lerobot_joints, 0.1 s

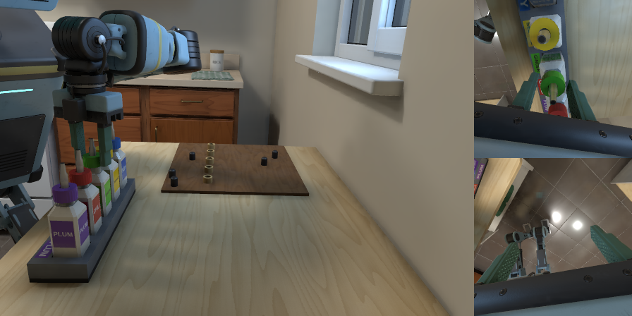R joints 153 62 -79 124 -56 111 -110, 358 -279 1041, 0 0 -100, 0 -100 0, 110. L joints 137 21 -87 102 103 -95 10, 468 45 925, 0 0 -100, 95 32 0, 44. Torso joints 294. Base. Camera 1062 -317 1153, -56 76 -32, 80 60 4
{"right_j1.pos": 153.3, "right_j2.pos": 62.4, "right_j3.pos": -78.8, "right_j4.pos": 124.1, "right_j5.pos": -56.2, "right_j6.pos": 111.3, "right_j7.pos": -110.3, "right_grip.pos": 100, "left_j1.pos": 136.6, "left_j2.pos": 20.9, "left_j3.pos": -86.9, "left_j4.pos": 101.7, "left_j5.pos": 103.2, "left_j6.pos": -95.1, "left_j7.pos": 10.5, "left_grip.pos": 40, "t1.pos": 294.3, "forward.pos": 0.0, "left.pos": 0.0, "turn_left.pos": 0.0}

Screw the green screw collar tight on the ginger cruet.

{"right_j1.pos": 153.4, "right_j2.pos": 62.3, "right_j3.pos": -78.7, "right_j4.pos": 124.0, "right_j5.pos": -56.0, "right_j6.pos": 111.5, "right_j7.pos": -110.3, "right_grip.pos": 100, "left_j1.pos": 138.9, "left_j2.pos": 21.0, "left_j3.pos": -89.1, "left_j4.pos": 101.7, "left_j5.pos": 104.8, "left_j6.pos": -93.2, "left_j7.pos": 39.0, "left_grip.pos": 40, "t1.pos": 293.1, "forward.pos": 0.0, "left.pos": 0.0, "turn_left.pos": 0.0}
